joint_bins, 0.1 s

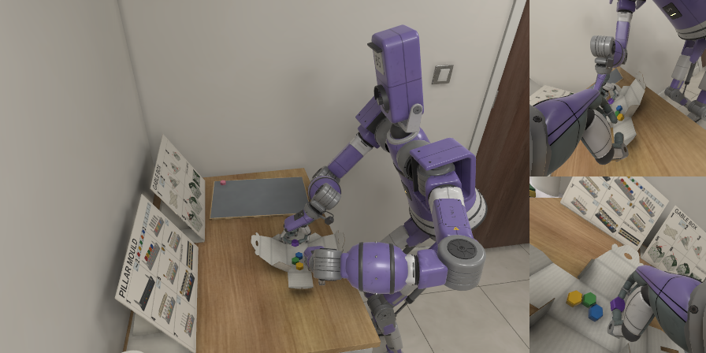R joints 69 5 -64 109 2 -109 71, 460 64 41, 0 0 -100, 99 -14 0, 11, tips 17 29 106, 18 65 108, 7 45 62, -10 43 56. L joints 105 76 -83 97 130 -71 -81, 435 280 117, -1 -14 -99, 4 99 -14, 10, tips 18 -29 106, 18 -65 108, 6 -43 74, -10 -40 66. Torso joints 376. Base. Camera 669 1012 948, -10 -84 -54, -99 13 -3

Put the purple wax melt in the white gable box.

124 130 126 124 125 135 129 0 128 128 128 128 128 128 128 128 128 128 128 128 128 128 128 128 128 128 128 28 128 128 128 128 128 128 128 128 128 128 128 128 128 128 128 128
